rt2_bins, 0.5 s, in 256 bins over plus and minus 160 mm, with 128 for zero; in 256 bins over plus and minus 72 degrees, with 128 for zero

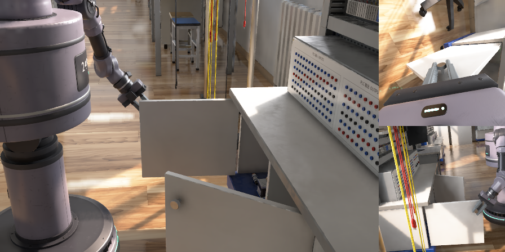R 342 465 446, 65 -5 -76, 76 -3 65, 26. Camera 324 -1034 1046, 10 91 -40, 99 -11 1

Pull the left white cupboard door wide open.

0 128 128 128 128 128 128 126
